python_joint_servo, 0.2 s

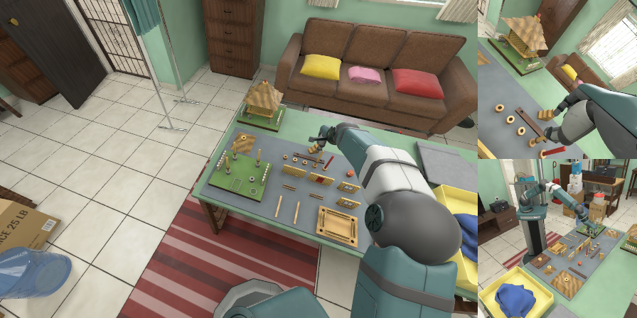R joints -56 50 69 20 0, 455 622 187, 3 5 -100, 55 83 6, 15, tips 15 26 124, 15 68 126, 6 43 74. Torso joints 655. Base. Head 72 54. Camera -37 242 803, 18 55 -81, 95 -32 0
arm.servo_j([-0.985, 0.879, 1.211, 0.349, 0.002])
arm.gripper.move(0.015)
arm.move_thumb(0.015, 0.026, 0.124)
arm.move_index(0.015, 0.068, 0.126)
arm.move_middle(0.006, 0.043, 0.074)
torso.move(0.655)
base.move(0.000, 0.000, 0.000)
head.move(1.248, 0.949)

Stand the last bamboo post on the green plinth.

arm.servo_j([-0.943, 0.935, 1.142, 0.364, 0.003])
arm.move_thumb(0.015, 0.025, 0.124)
